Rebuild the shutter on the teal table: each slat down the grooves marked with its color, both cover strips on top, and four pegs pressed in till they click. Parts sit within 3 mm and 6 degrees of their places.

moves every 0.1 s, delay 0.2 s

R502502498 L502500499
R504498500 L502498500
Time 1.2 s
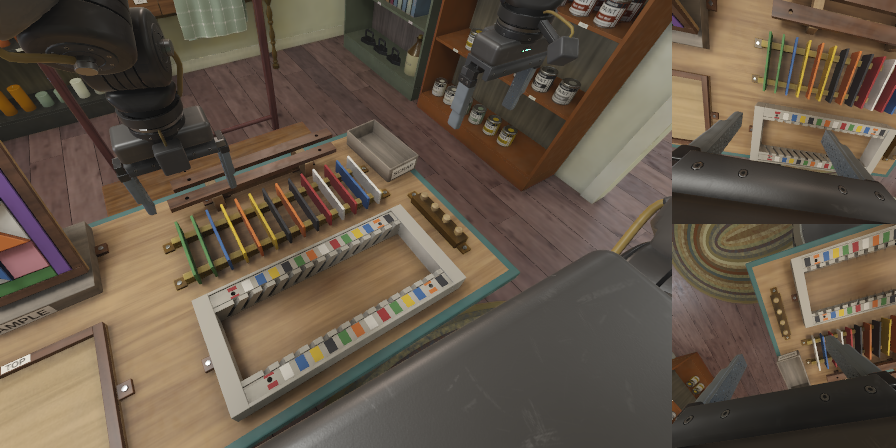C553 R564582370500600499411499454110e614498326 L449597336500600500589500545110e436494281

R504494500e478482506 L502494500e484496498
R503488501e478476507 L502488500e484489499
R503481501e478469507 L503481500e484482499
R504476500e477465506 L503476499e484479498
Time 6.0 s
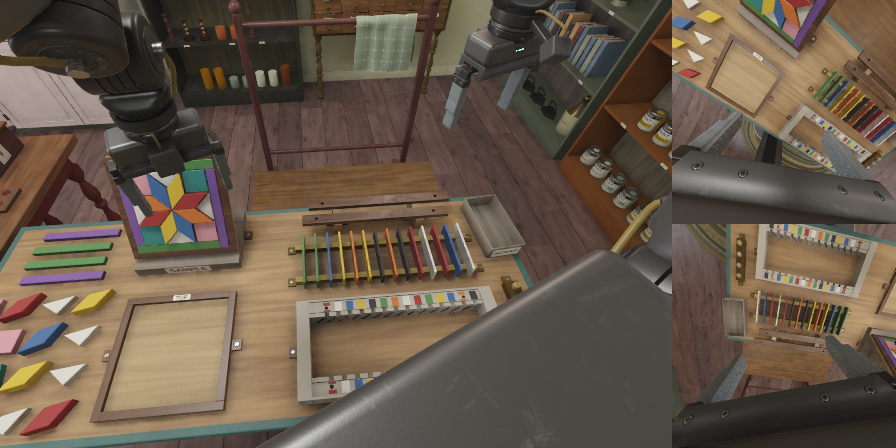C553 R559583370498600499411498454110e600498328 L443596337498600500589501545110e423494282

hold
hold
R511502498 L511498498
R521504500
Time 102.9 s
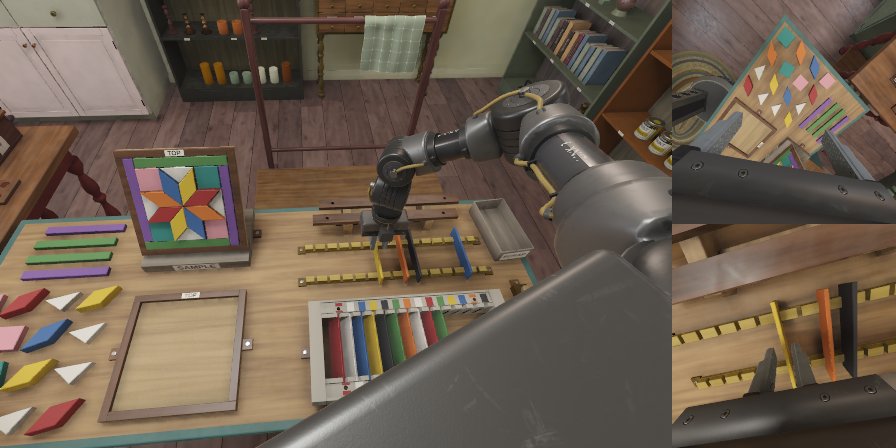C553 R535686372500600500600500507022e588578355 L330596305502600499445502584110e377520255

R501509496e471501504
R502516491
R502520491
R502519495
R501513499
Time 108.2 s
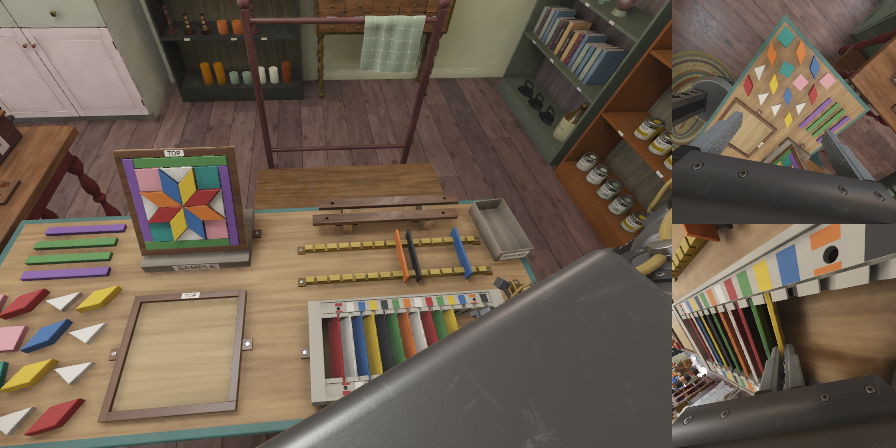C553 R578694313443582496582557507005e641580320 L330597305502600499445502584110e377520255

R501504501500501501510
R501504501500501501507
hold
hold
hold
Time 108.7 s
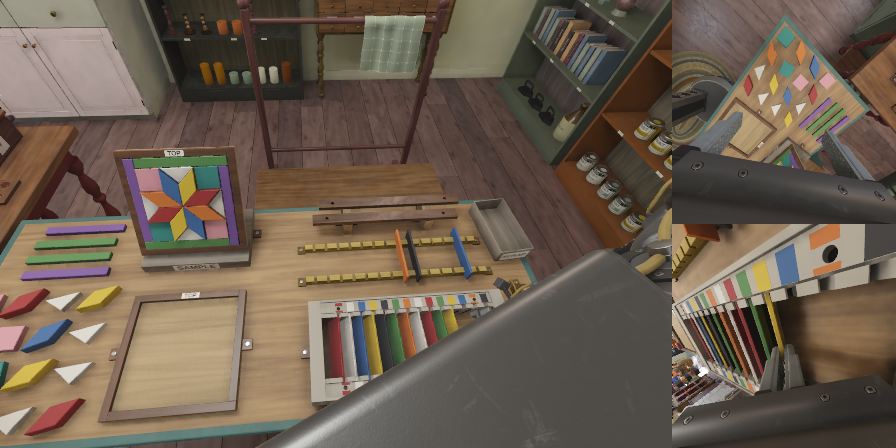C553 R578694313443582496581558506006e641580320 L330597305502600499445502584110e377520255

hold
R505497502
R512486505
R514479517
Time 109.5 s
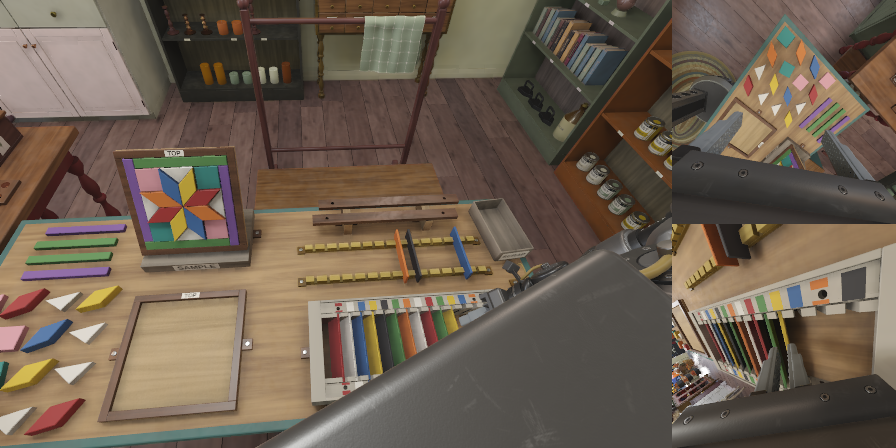C553 R581685322443582496582557507012e644572318 L330596305502600499445502584110e376520255

R513505555501501482500
R515506555501501481500
R515507554501500481500
R515506554501500481500e466505536
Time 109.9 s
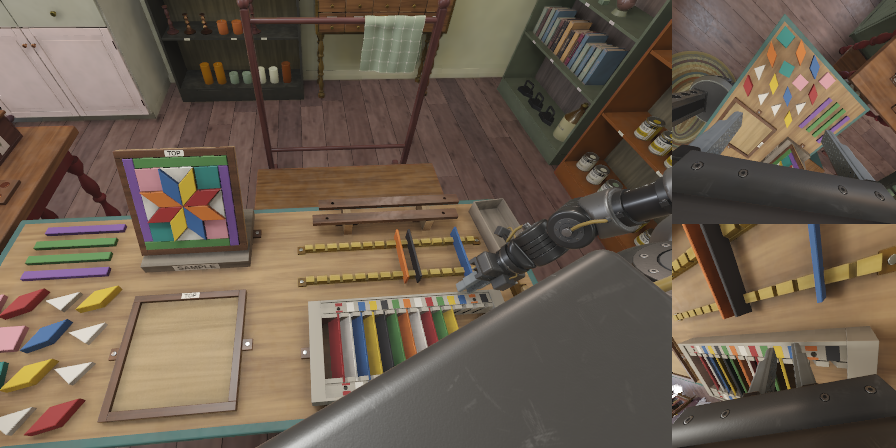C553 R586684343461592497592539507022e643568321 L330597305502600499445502584110e377520255

R514506554501500481500e460503540
R514506552501501481500e456504540
R512505547501501483500
R509504535501500487500
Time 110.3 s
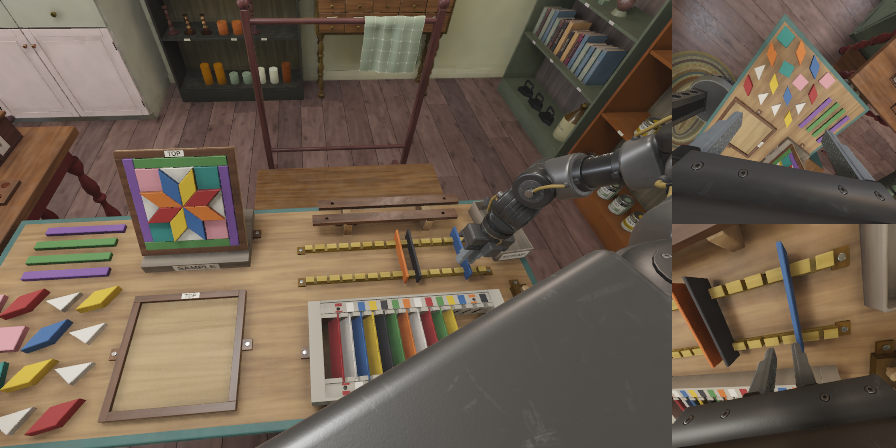C553 R592685364485599499599515508022e634570331 L330597305502600499445502584110e376520255

R506504520
R504505509
hold
hold
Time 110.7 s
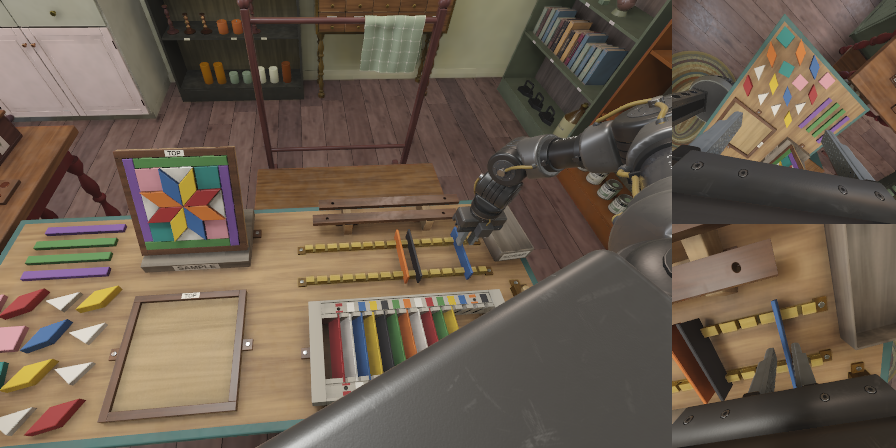C553 R595685376500600500600500508022e625572339 L330597305502600499445502584110e377520255

hold
hold
hold
hold
R500511495
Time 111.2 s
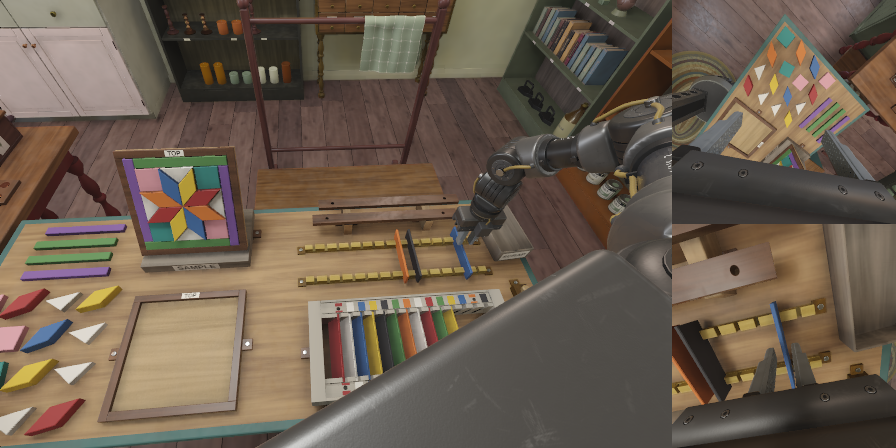C553 R595686376500600500600500508022e624573340 L330597305502600499445502584110e377520255

R500518490
R501522491
R500520496
R500514499
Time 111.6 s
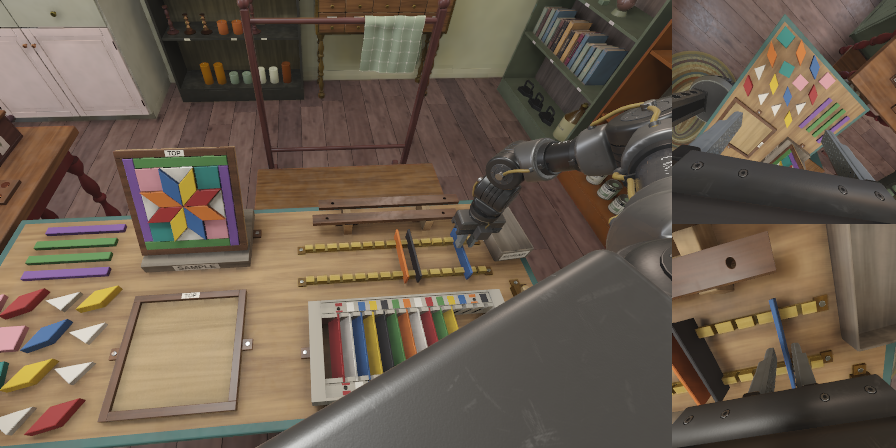C553 R595689375500600500600500508022e623574340 L330597305502600499445502584110e377520255

hold
hold
R501503500500501500478
hold
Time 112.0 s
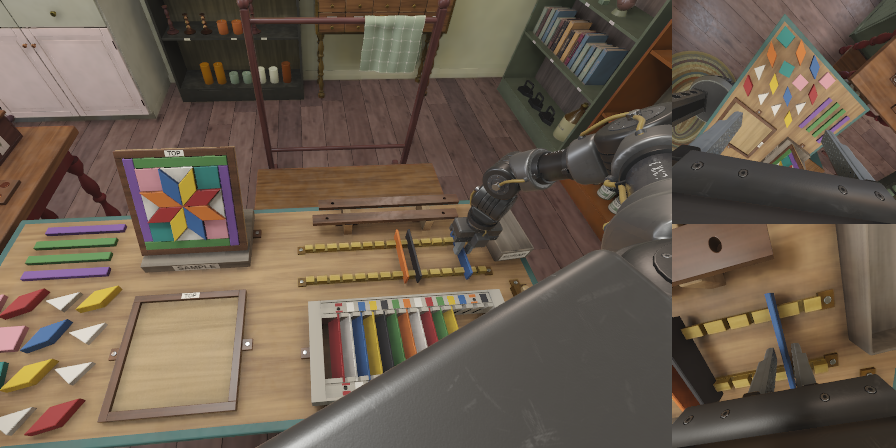C553 R595693373500600500600500508022e622577339 L330597305502600499445502584110e377520255

hold
hold
hold
hold
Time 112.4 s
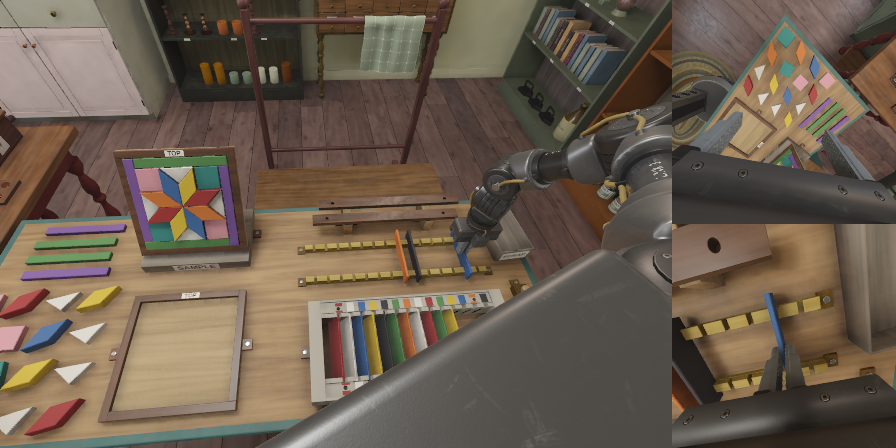C553 R595693373500600501600500507006e622577340 L330597305502600499445502584110e377520255

R500501500
R500488500
R501473498500500501500
R500466487500500505500
R500470473499500509500
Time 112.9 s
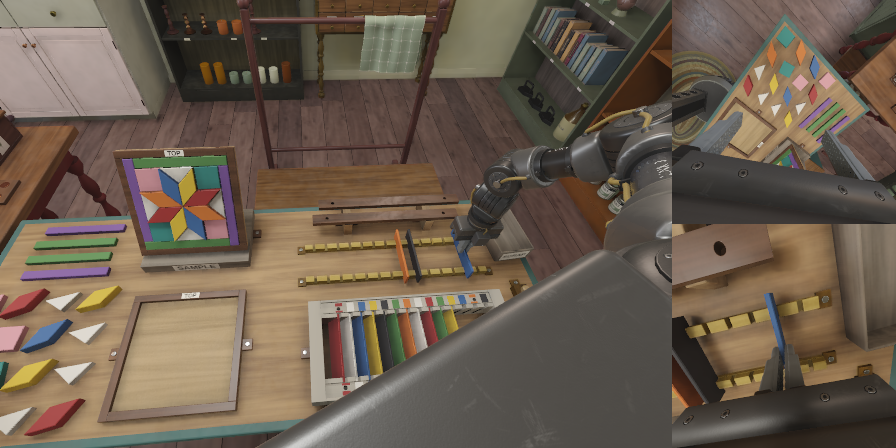C553 R595690373500600501600499507005e623576339 L330597305502600499445502584110e377520255

R498483457499500513500
R498495447500499516500
R497503442500499518500
R497504442500499519500
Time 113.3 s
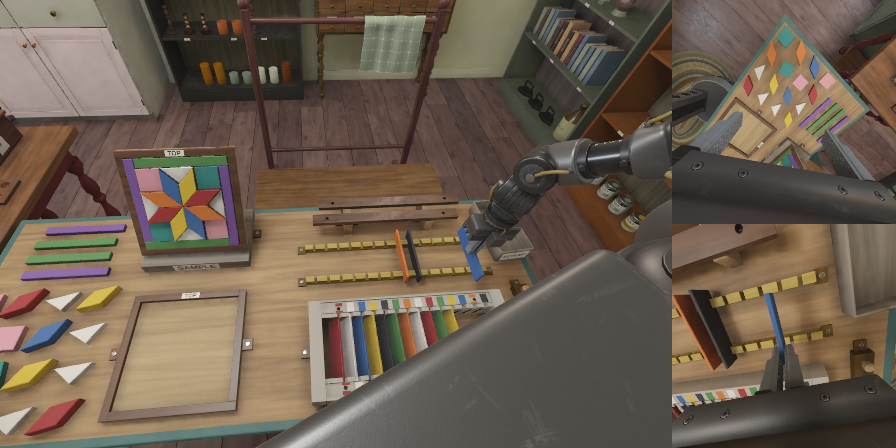C553 R594679362489599501599511508005e636567331 L330597305502600499445502584110e377520255

R496505441500500519500
R496504441500500519500
R496504441500500519500
R497505442500500518500
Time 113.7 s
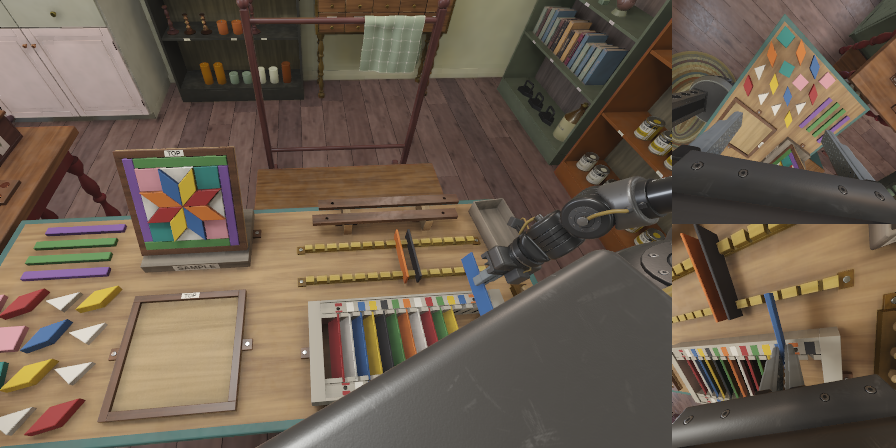C553 R592678339466594502594534509005e647563317 L330597305502600499445502584110e376520255

R498510450500500516500
R500515462500500513500
R500516480
R501513492
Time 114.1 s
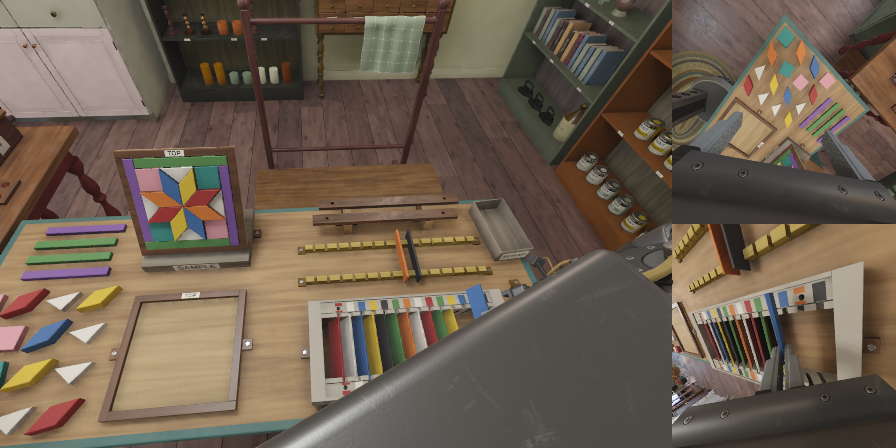C553 R591679318446584503584554511005e650562312 L330597305502600499445502584110e376520255

R501509499
hold
hold
hold
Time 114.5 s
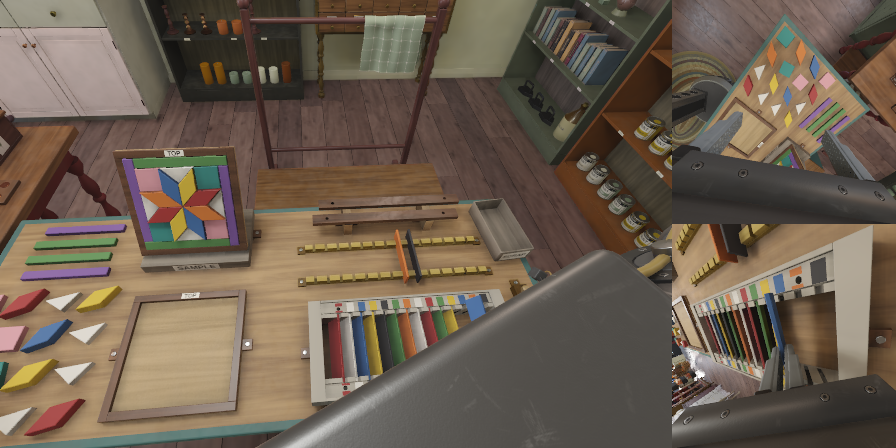C553 R591682314443582502582557511005e649567313 L330597305502600499445502584110e377520255

hold
R502509501
R501514500499501501500
R501516498496502500500
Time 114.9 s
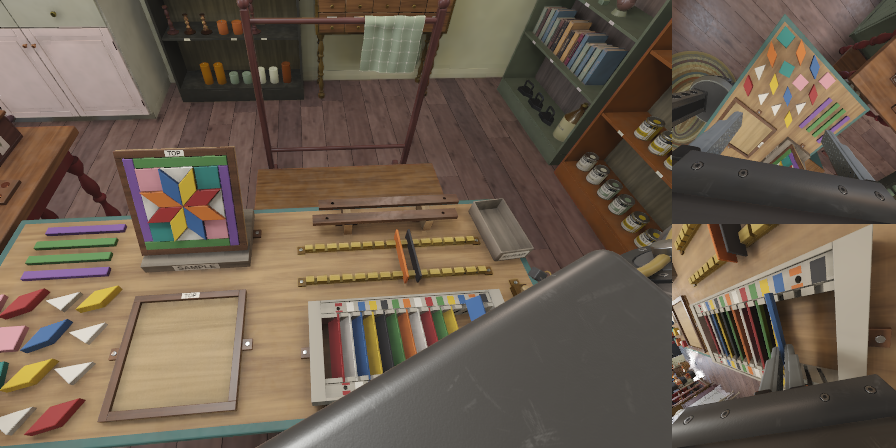C553 R591682315443582502582557511005e649567313 L330597305502600499445502584110e376520255

R500515498494502500500
R494519499494501500500
R488524501495500500500
R486525501
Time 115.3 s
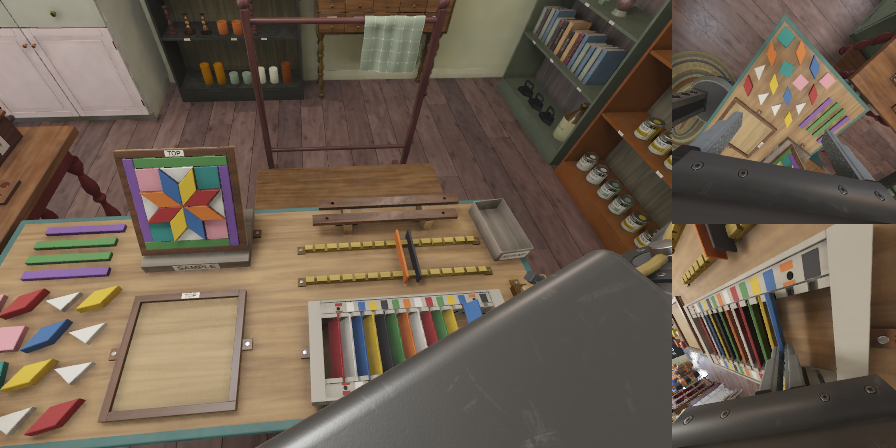C553 R590687314442582499581558507005e647570315 L330597305502600499445502584110e377520255

R489521501499500499500
R494514500
hold
hold
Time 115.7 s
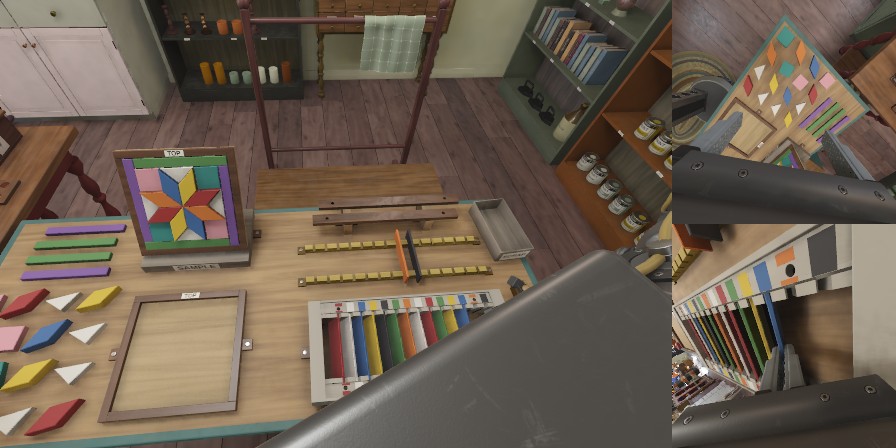C553 R585694314443582495582557506005e643578318 L330597305502600499445502584110e377520255

hold
hold
R501504501500501501510
R501504501500501501507
hold
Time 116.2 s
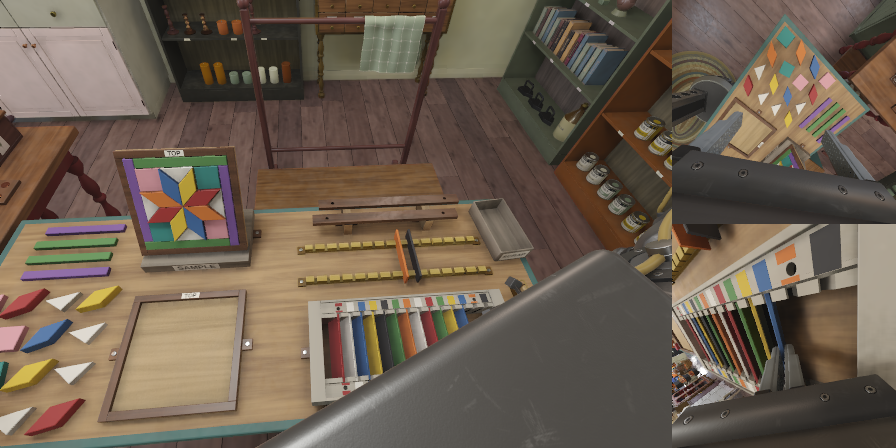C553 R585694314443582496582557506005e642578319 L330597305502600499445502584110e376520255

hold
R506498503
R513485508
R513477522500500500500
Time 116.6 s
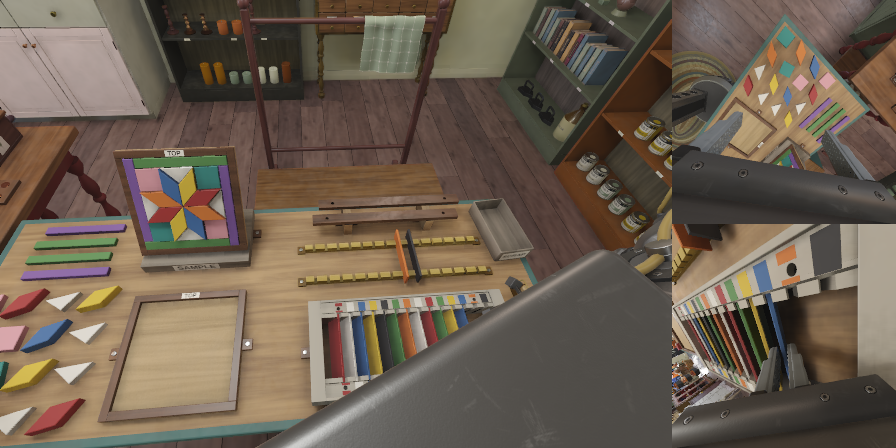C553 R585694314443582496582558506012e642579319 L330597305502600499445502584110e377520255

R503478539500500499500
R488487549500500495510
R476496552500501489500
R468503550501500484500
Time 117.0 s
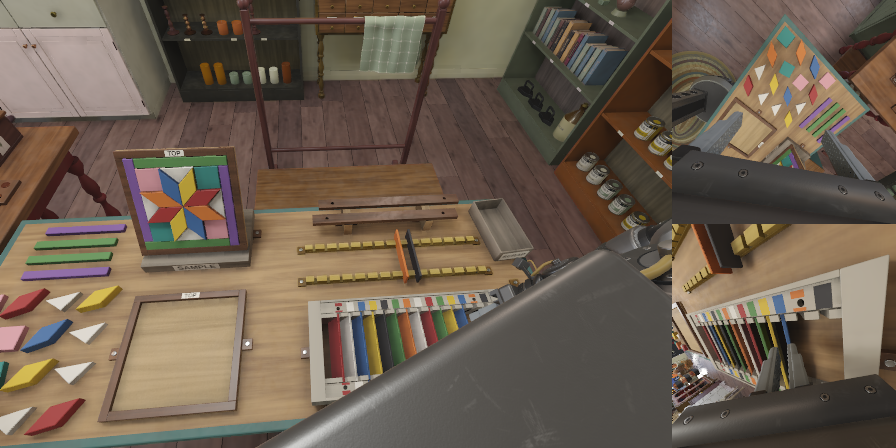C553 R587685325444583496582556507012e645570317 L330596305502600499445502584110e376520255

R465505549501500482500
R464505547501500482500
R465505547501501482500
R465506546501500481500
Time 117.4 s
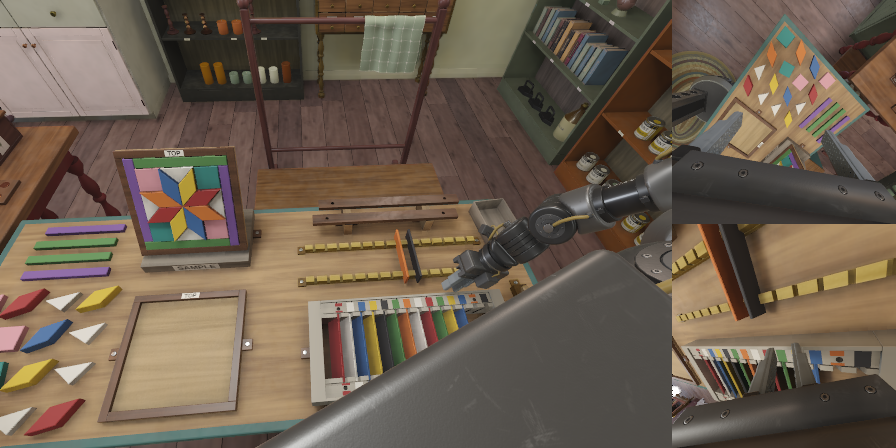C553 R575685344462593497592538507022e640571324 L330597305502600499445502584110e377520255

R464505547501500481500
R464504545501500482500e414509552
R468504540501501484500e412506545 L514514487
R475504531501500488500
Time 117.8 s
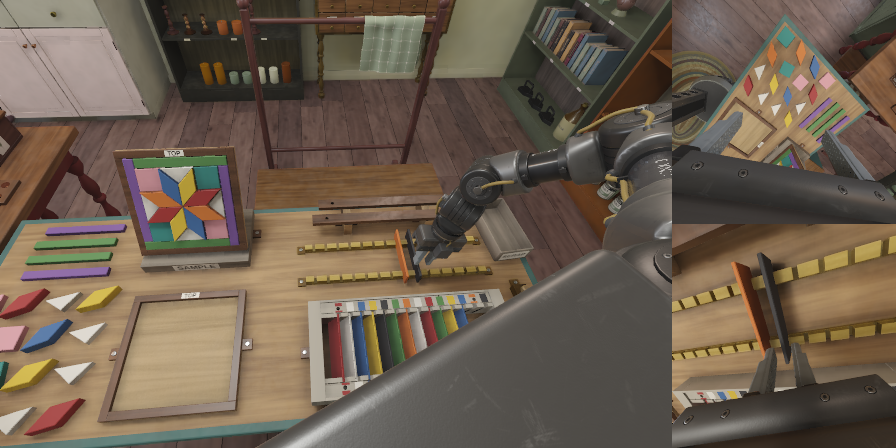C553 R561685362486599499599514508022e622576340 L330596305502600499445502584110e376520255

R486503517
R496503506500500498500
R501503501
hold
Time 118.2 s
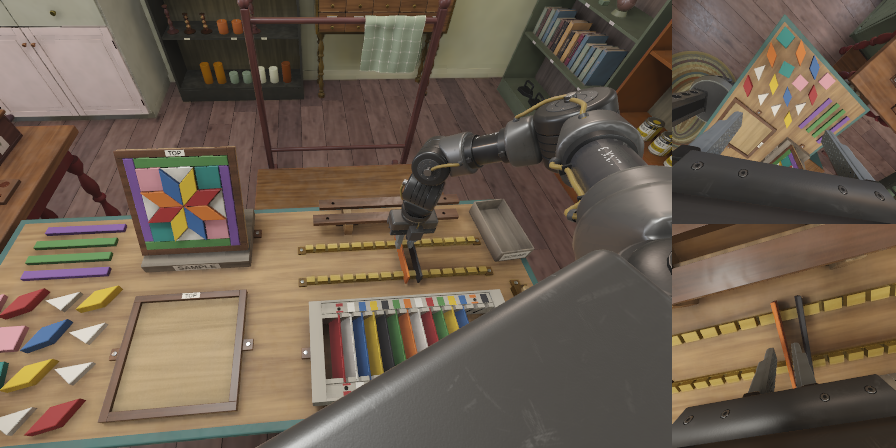C553 R553686373500600500600500508022e603578350 L330597305502600499445502584110e377520255

hold
hold
hold
hold
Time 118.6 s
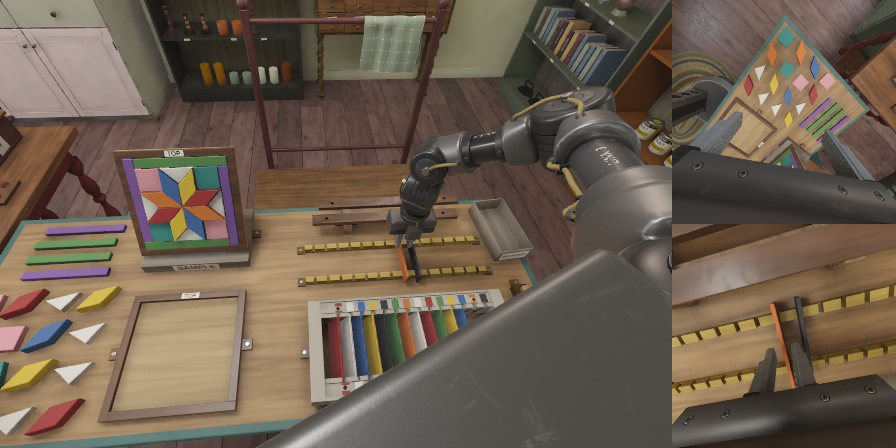C553 R552686373500600500600500507022e601578351 L330596305502600499445502584110e376520255

hold
R502502499
hold
R501502499
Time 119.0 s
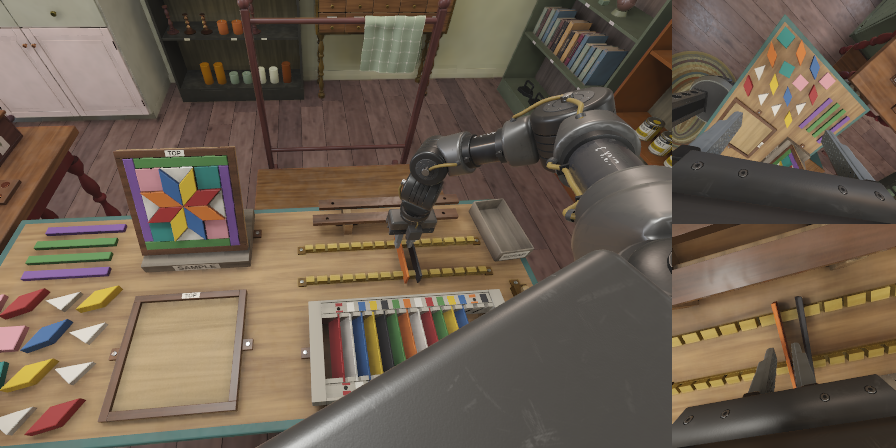C553 R552686373500600500600500507022e602578351 L330597305502600499445502584110e377520255

hold
hold
R501509495
R502517491
R502522491
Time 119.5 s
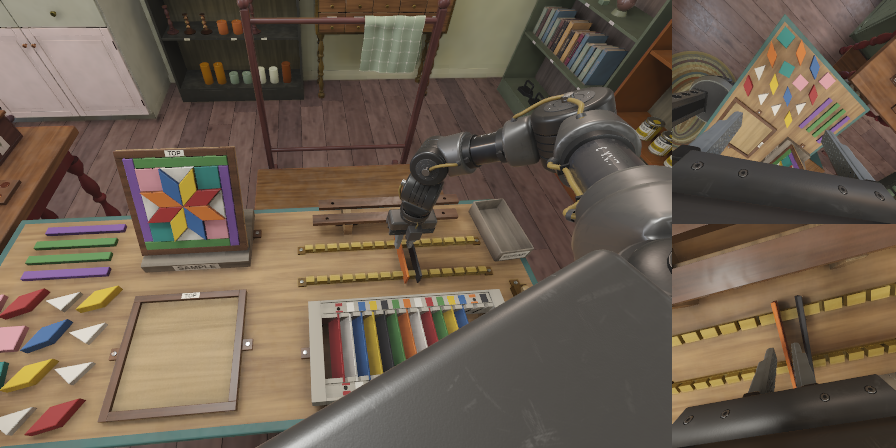C553 R552686373500600500600500507022e602578351 L330597305502600499445502584110e377520255

R501519496
R501513498
hold
R501503500
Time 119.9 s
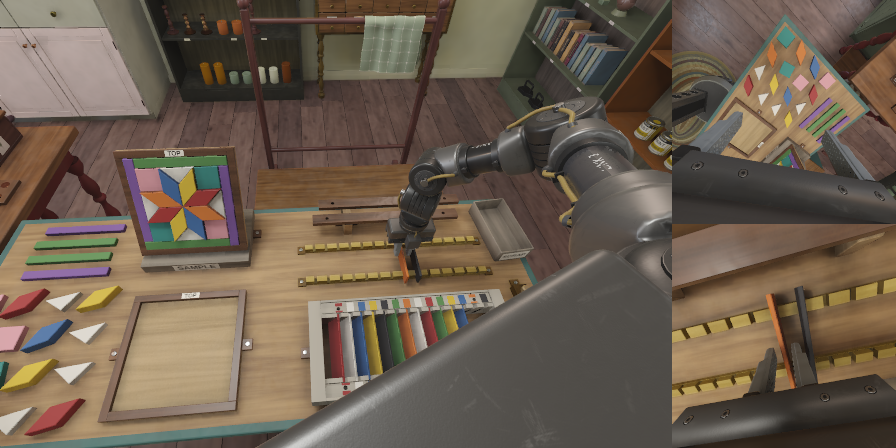C553 R552692370500600500600500507022e600582350 L330596305502600499445502584110e377520255

R501502500500500500478
hold
hold
hold
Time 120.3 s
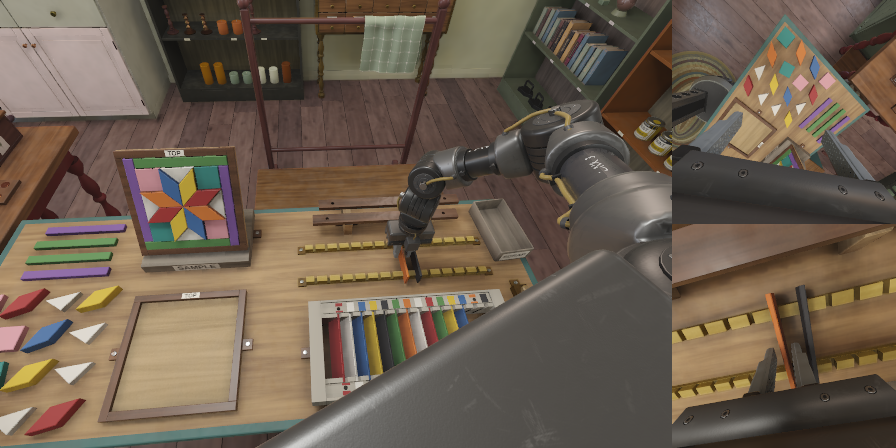C553 R552693370500600500600500507022e600583350 L330597305502600499445502584110e377520255

R501500500
R501486500
R503471498500500501500
R511464489500500504500
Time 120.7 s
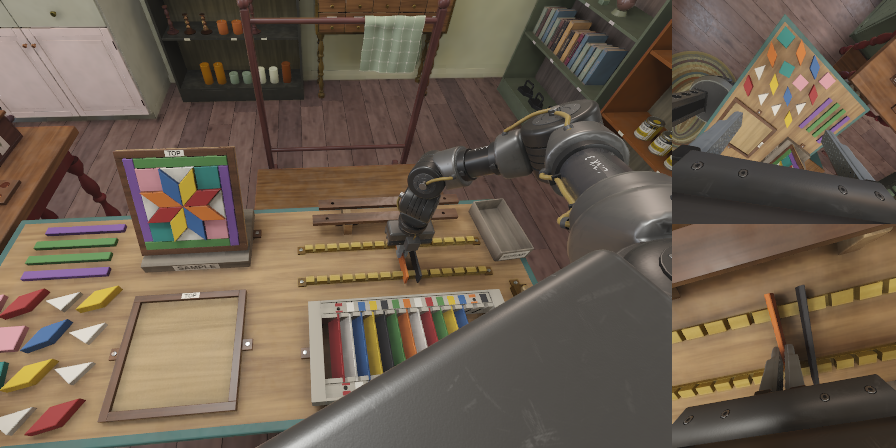C553 R552693370500600500600500507005e600583350 L330597305502600499445502584110e377520255

R522470476500500508500
R532483465500500512500
R537496458500499514500
R539503455500499515500
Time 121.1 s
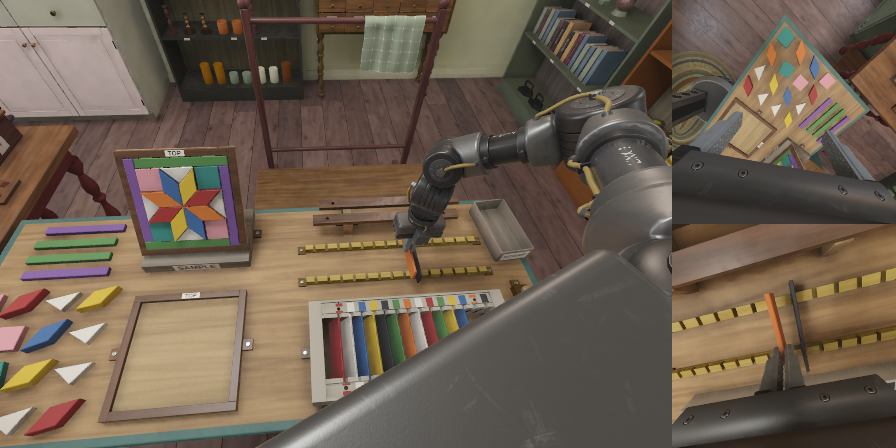C553 R556680366496600501600504507005e612575347 L330597305502600499445502584110e377520255

R538504455500499515500
R537504455499500516500
R537504455499500515500
R537504454500500515500
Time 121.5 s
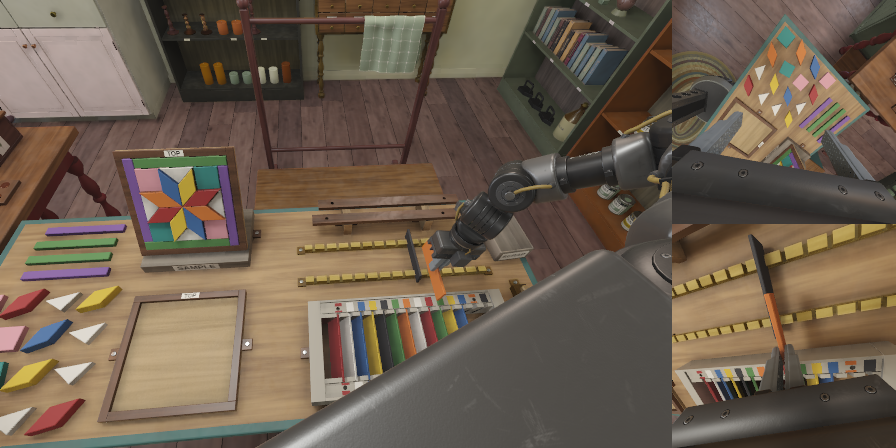C553 R569678349478597502597522509005e635570330 L330596305502600499445502584110e376520255

R538504454500500515500 L515513487496501501500
R539504454500500516500 L515513487
R538505457500500515500
R533510464500500513500
